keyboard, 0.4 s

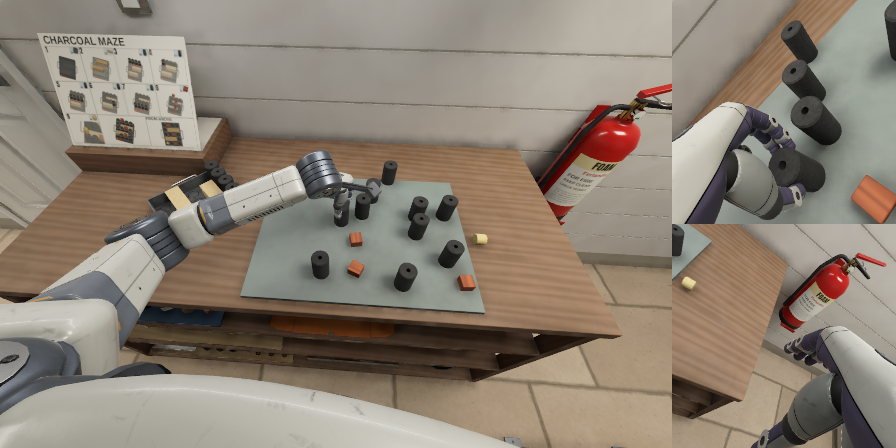R 569 338 122, 0 100 0, 21 0 98, 96, tips 15 -12 123, 21 106 124, 4 106 125, -13 107 122, -28 104 102. L 15 527 468, 0 100 0, -30 0 -95, 33, tips 15 -21 124, 24 -69 125, 6 -69 125, -10 -40 63, -21 -39 57. Base. Head 12 52. Camera 601, 0 79 62, 100 0 0

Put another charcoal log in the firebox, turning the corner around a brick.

L> a12 r42 w4 x15 thumb 0 -1 0 index -1 2 0 middle 0 2 0 ring 0 0 -3 little 0 0 -3
